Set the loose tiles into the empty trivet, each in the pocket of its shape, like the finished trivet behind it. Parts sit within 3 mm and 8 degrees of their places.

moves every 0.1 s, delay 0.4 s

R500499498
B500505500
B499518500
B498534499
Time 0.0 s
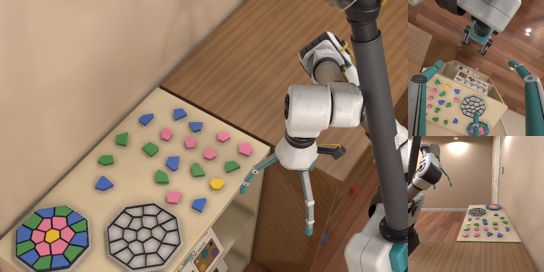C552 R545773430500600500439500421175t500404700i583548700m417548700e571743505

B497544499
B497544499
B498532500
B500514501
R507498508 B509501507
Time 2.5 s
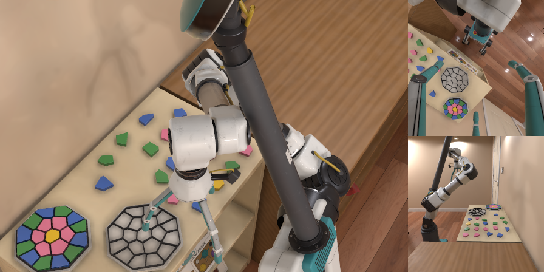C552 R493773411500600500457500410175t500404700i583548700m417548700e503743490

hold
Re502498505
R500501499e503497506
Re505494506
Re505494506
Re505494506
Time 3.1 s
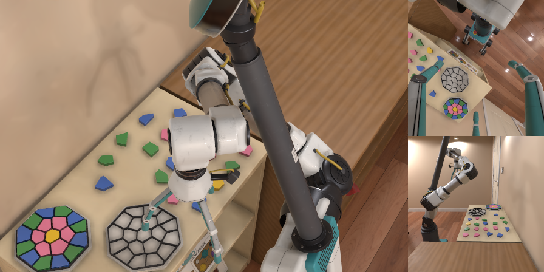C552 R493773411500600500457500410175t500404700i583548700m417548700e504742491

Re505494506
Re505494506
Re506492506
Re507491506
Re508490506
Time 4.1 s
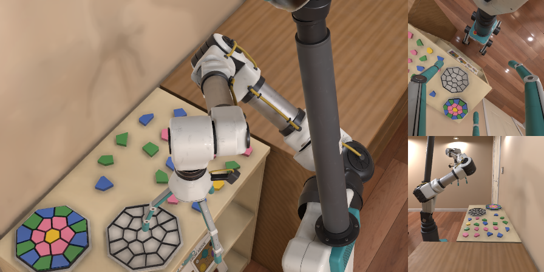C552 R493774411500600500457500410175t500404700i583548700m417548700e509734494

Re507490505
Re507490505
Re507489504
Re507488504
Re506488504
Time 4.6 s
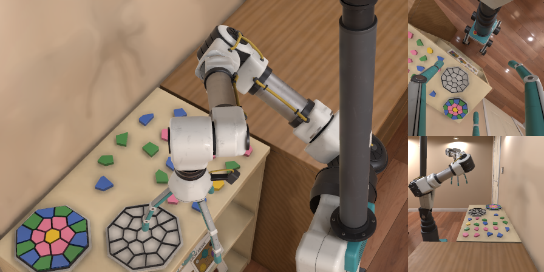C552 R493774411500600500457500410175t500404700i583548700m417548700e512729495

Re507488504
Re506489504
R501499498e505489503
Re505489503
Re505487503
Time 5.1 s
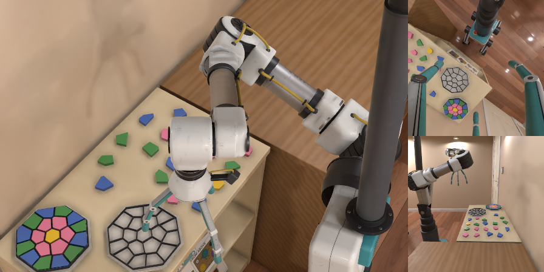C552 R493774411500600500457500410175t500404700i583548700m417548700e515724496

Re505488504
Re505490504
Re504493504
Re503494503
R500498499
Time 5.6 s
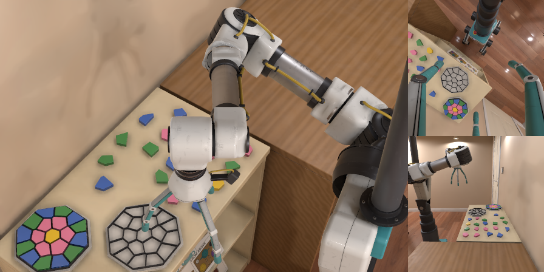C552 R493774411500600500457500410175t500404700i583548700m417548700e517718497

Re503494503
Re503494503
hold
R501498498e502496502
hold
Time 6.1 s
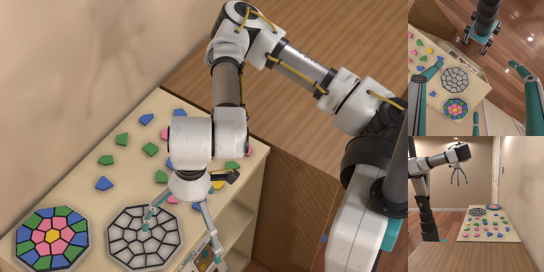C552 R493774411500600500457500410175t500404700i583548700m417548700e518714498

hold
hold
R501500500t500502500i498499500m502499500
R502502503t500508500i493496500m507496500
R503509510500499500500t500512500i490494500m510494500
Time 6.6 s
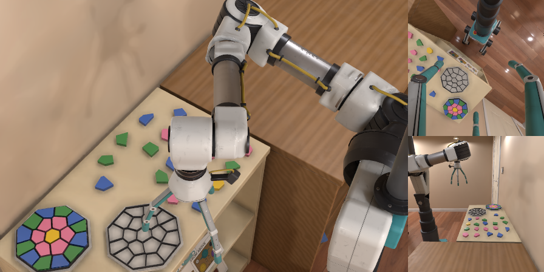C552 R493774411500600500457500410175t500404700i583548700m417548700e519712498

R505516518500498500500t500511500i490494500m510494500
R507524528500496500500t500511500i490495500m509495500
R509530535500495500500t500511500i490495500m510495500
R510534539500495500500t500511500i491495500m509495500
R511536541501495500500t500511500i491494500m509494500
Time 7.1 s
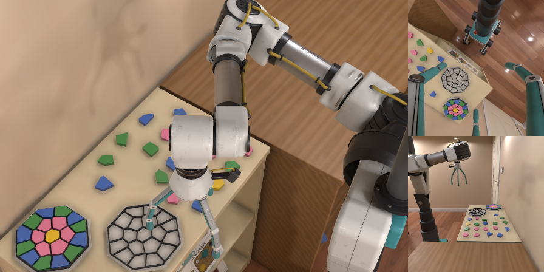C552 R494775413500600500457500410158t500414700i574543700m426543700e520713499

R510536541501495500500t500511500i491494500m509494500
R510536541501495500500t500511500i490494500m510494500
R510536541500495500500t500511500i490495500m510495500
R511536541500495500500t500511500i490494500m510495500
R510536542501495501500t500511500i490494500m510494500
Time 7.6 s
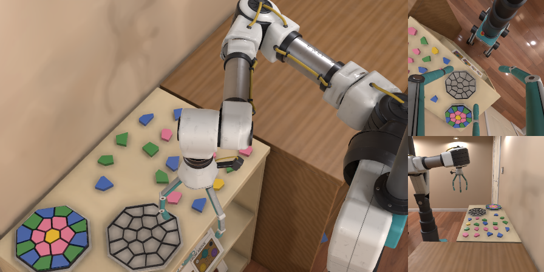C552 R497789429500600500464500407124t500432700i559534700m440534700e529723513

R510536542501495501500t500512500i490494500m510494500e543520525
R510536541501495500500t500512500i490494500m510494500e544517524
R510536541500495500500t500512500i490494500m510494500
R511536541500495500500t500512500i489494500m511494500
R510536542501495501500t500512500i489494500m511494500
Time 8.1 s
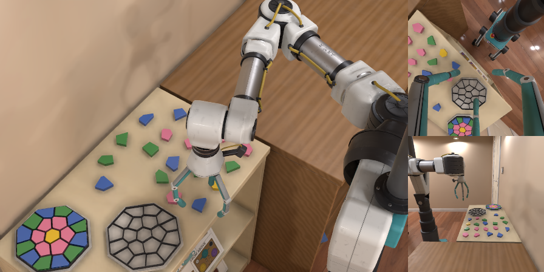C552 R501805448500600500471500404087t500451700i543525700m456525700e544735526

R510536542501495501500t500506500i495497500m505497500
R510536541501495500500t500504500i495497500m505497500
R510535541501495500500t500504499i495497499m505497499
R510534540501495500500t500509498i490494497m510494497
R509530535501496501500t500499500i499500500m501500500
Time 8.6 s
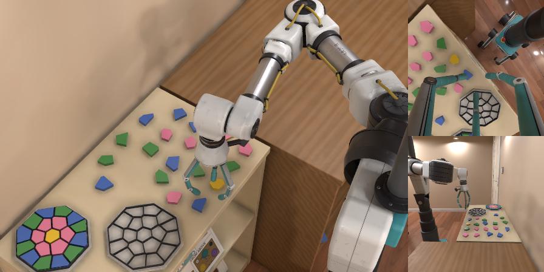C552 R505822466500600499478499402049t500470700i527516700m472516700e563742535

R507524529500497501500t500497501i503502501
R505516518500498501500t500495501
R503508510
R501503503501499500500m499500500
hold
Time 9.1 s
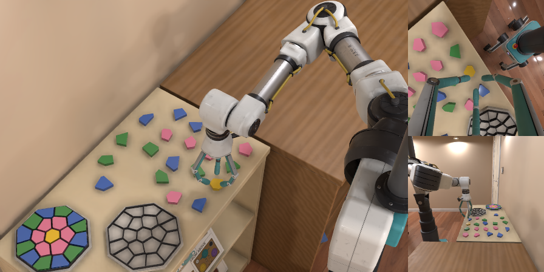C552 R509837484500600500485500401036t500475699i521512699m479512699e578748539

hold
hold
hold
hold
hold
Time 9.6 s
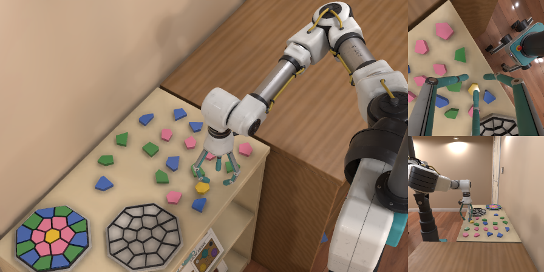C552 R509840488500600500487500401043t500472700i524514700m476514700e582749540

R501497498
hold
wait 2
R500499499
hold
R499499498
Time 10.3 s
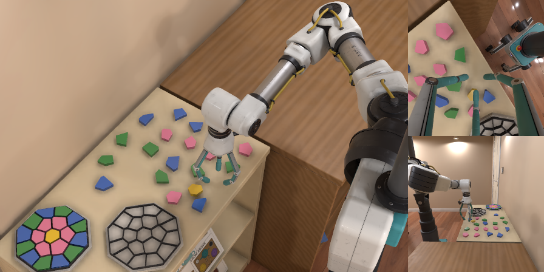C552 R510840488500600500487500401043t500472700i524514700m476514700e582749540

R494500497500501500500e496497500
R487502495500502500500
R472507492500503500500
R461512488500504500500
R461513488500504500500
R471510491500503500500
R485505495500502501500
hold
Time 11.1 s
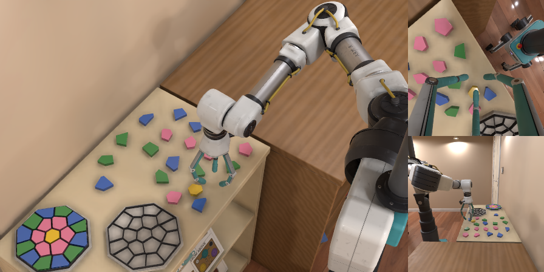C552 R505841487500600500485500401043t500472700i524514700m476514700e578749539

hold
hold
hold
R501503499
R502507499501499500500
